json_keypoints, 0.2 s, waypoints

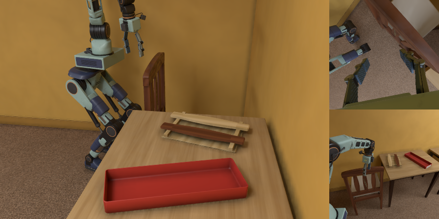R 394 -240 968, 2 16 -99, 95 -31 -3, 90. Base. Camera 1130 -1637 1376, -34 83 -43, 93 37 -2
{"arm": {"points": [391.2, -259.0, 1086.6, 341.5, -223.2, 969.8, 445.5, -257.4, 966.4]}, "base": [0.0, 0.0, 0.000]}

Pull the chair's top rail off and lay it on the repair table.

{"arm": {"points": [407.7, -258.5, 1102.0, 356.1, -231.8, 985.1, 458.4, -240.1, 983.1]}}
